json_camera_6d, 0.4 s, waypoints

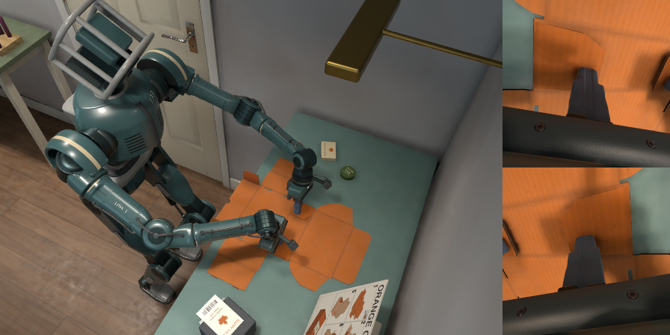R 93 242 1396, 26 40 88, -41 87 -28, 0. L 161 148 1470, -5 84 54, -49 45 -74, 0. Base. Camera 2061, -3 -63 -78
{"right": {"position": [0.093, 0.242, 1.396], "rotation": [0.875, 0.286, -0.390, -0.409, 0.869, -0.280], "gripper": 0.000}, "left": {"position": [0.161, 0.148, 1.470], "rotation": [0.869, 0.305, -0.390, -0.492, 0.451, -0.744], "gripper": 0.000}, "base": [0.000, 0.000, 0.000]}

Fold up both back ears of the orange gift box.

{"right": {"position": [0.071, 0.248, 1.339], "rotation": [0.876, 0.281, -0.392, -0.434, 0.813, -0.388], "gripper": 0.000}, "left": {"position": [0.181, 0.089, 1.467], "rotation": [0.869, 0.304, -0.390, -0.494, 0.550, -0.673], "gripper": 0.000}, "base": [0.000, 0.000, 0.000]}
